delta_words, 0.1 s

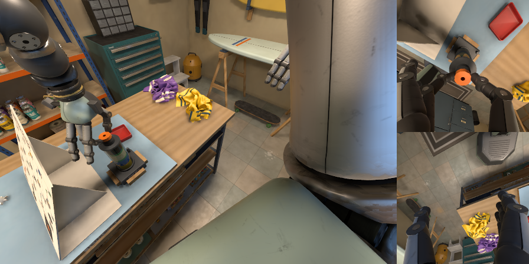R 288 216 425, 0 100 0, -87 0 -50, 126, tips 0 -75 145, 23 74 147, 0 74 147, -23 74 147. L -297 341 289, 0 100 0, 18 0 98, 27, tips 0 24 144, 23 -88 140, 0 -21 146, -23 -90 139. Base. Camera 578, 0 75 66, 100 0 0

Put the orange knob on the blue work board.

R right 0 tipaway 0 L right 1 up 1 away 1 ccw 29 close 15t500484494i500507504m500524490r500504502 B500500500
